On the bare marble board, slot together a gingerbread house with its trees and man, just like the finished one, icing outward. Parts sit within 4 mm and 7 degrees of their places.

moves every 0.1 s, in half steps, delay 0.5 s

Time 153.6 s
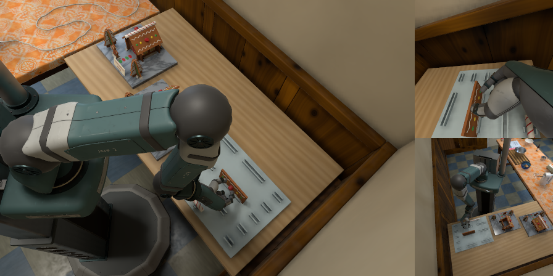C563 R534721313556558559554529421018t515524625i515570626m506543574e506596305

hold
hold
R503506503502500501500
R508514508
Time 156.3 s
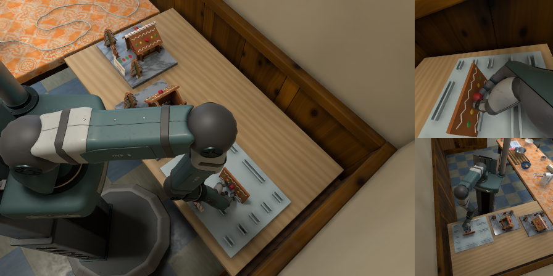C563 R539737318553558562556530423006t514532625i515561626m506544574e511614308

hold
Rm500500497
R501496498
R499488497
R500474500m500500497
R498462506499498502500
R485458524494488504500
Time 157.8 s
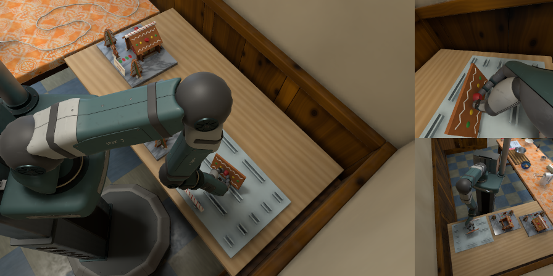C563 R532726329538567564569525432005t515532624i516559626m506545563e507600315

R434478603477440503500
R434480604478440501500
R436480605478438501500
R436480605478440501500
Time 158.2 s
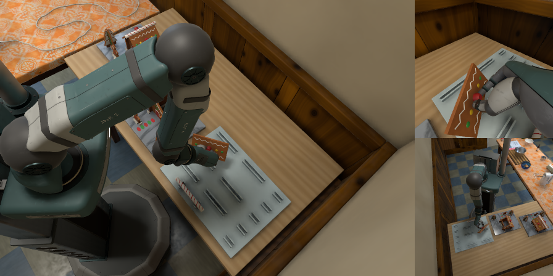C563 R517721350508580559590519461006t515532624i516559626m506545563e498589330

R435480601480442500500
R440486590483448499500
R451494575487458499500
R468508549492474499500
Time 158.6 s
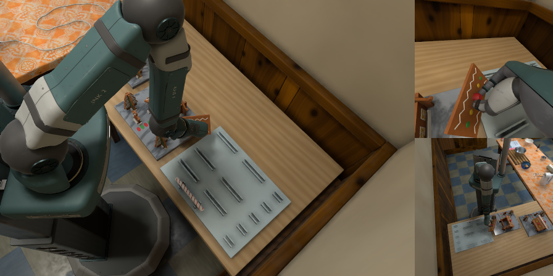C563 R503718369485589542598517499006t515532624i516559626m506545563e485580343

R482518527496486500500
R491514511
hold
hold
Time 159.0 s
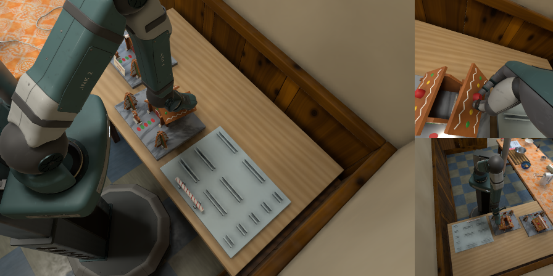C563 R491715387473594520592520534006t515532624i516559626m506545563e472574352

hold
R500506500
R499514502500498500500
R498516504498496499500
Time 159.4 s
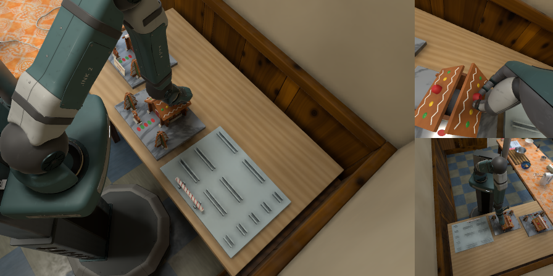C563 R488717392471595514588521542006t515532624i516559626m506545563e469576356

R498514504
R496512505500498500500
R496510505500498500500
R497508501
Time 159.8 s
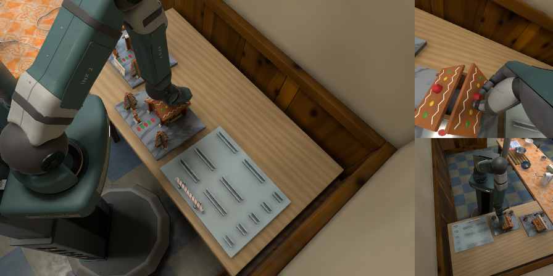C563 R487718392471595515588521542006t515532624i516559626m506545563e469576357

R499508497
hold
R501502498
hold
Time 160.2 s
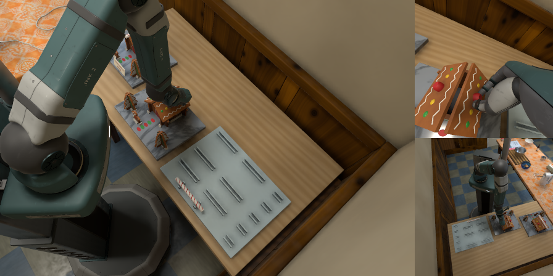C563 R487721393471595513588521544006t515532624i516559626m506545563e470579359

hold
Rt500506499i501495499
Rt501500500i500499500
Rt500498500i500502500
Rt500496500i499504500
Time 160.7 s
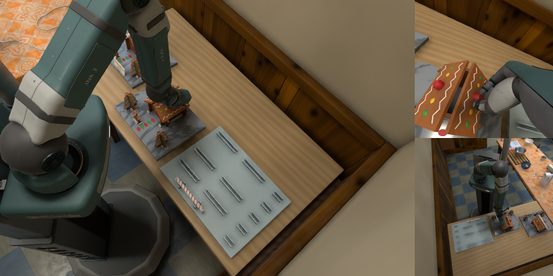C563 R487722392471595513587521544006t515532624i516559626m506545563e470580360

Rt500492499i500510499m500500502
Rt500492499i499511499m500498506
Rt500495500i500509499m500499504
Rt500500501i500502500m500499507
Rt500502500i500498500m500500506
hold
Ri500498500
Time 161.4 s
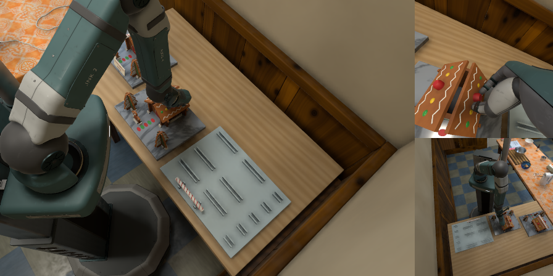C563 R487722392471595513587521544015t515526624i515566625m506545564e470580360

Rm500500502
hold
R503496497500502500500
R506490492
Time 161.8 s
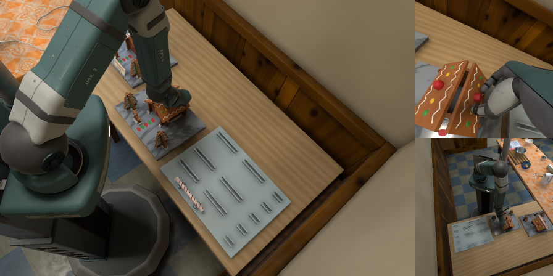C563 R487722392471595513587521544018t515524625i515570625m506543572e470580360

R511478485500504500500
R515462480500506500500
R515458480500508500500
R512468483500506500500
R509484489
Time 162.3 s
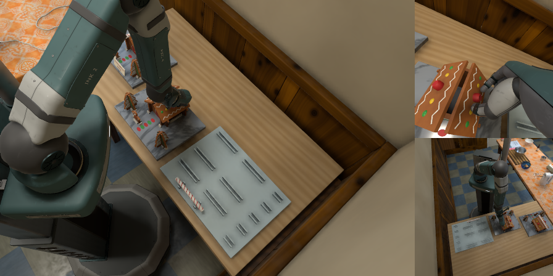C563 R487722392471595513588521543017t515525624i515569625m506543574e471580359

R505494493
hold
hold
R500500500
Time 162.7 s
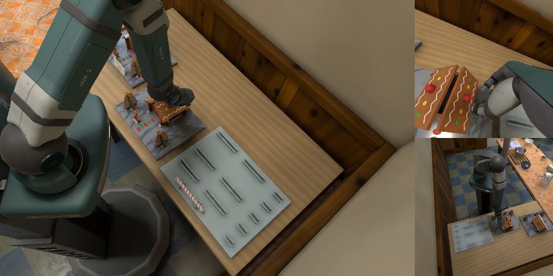C563 R490715388472595515589521540017t515525624i515569625m506543574e470574354

Rt500498501i500502501
Rt500491502i499511502
Rt500478502i499523502
Rt500470499i500529498
Rt500472497i501525496
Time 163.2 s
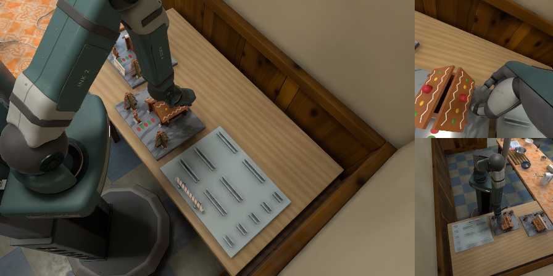C563 R491713387472595515590521539017t515525624i515569625m506543574e469572352

hold
hold
hold
hold
